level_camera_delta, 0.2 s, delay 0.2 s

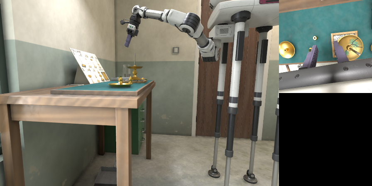R -86 -187 1133, -34 94 1, 4 1 100, 41. Base. Camera 894, 0 12 99, 100 0 0

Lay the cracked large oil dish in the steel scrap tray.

R544496576501500514500
